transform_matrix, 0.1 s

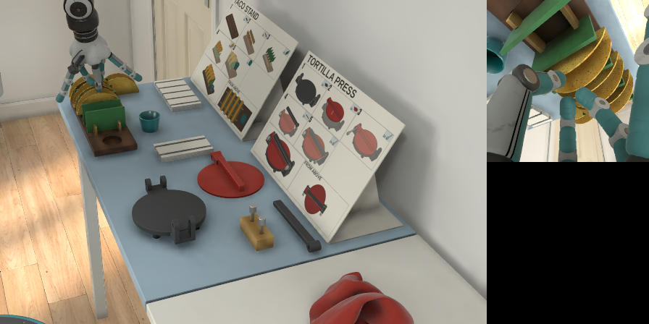R 484 48 133, 20 15 -97, 33 92 21, 18, tips 0 -17 147, 104 -34 137, 10 13 146, -10 14 147, -107 -35 135. Base. Camera -405 -1448 921, 59 62 -51, 73 -68 3
matrix: -0.922 0.332 0.199 0.484 0.363 0.920 0.146 0.048 -0.135 0.207 -0.969 0.133; gripper: 0.018; thumb: 0.000 -0.017 0.147; index: 0.104 -0.034 0.137; middle: 0.010 0.013 0.146; ring: -0.010 0.014 0.147; little: -0.107 -0.035 0.135
base: 0.000 0.000 0.000

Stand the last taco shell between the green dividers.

matrix: -0.920 0.355 0.169 0.516 0.380 0.912 0.153 0.075 -0.100 0.205 -0.974 0.152; gripper: 0.020; thumb: 0.000 -0.018 0.147; index: 0.108 -0.035 0.134; middle: 0.011 0.014 0.146; ring: -0.011 0.015 0.147; little: -0.113 -0.036 0.129
